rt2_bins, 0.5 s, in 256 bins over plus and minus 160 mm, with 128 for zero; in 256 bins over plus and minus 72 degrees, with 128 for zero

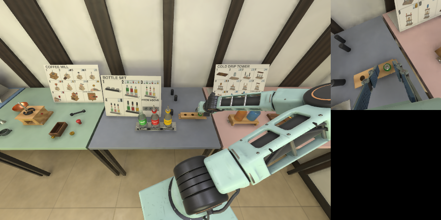R 440 -350 80, 50 -28 -82, -50 -87 -1, 48. Base. Camera -6 106 729, 63 -25 -74, -37 -93 0

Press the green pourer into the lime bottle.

0 135 124 104 128 128 126 221 128 128 128
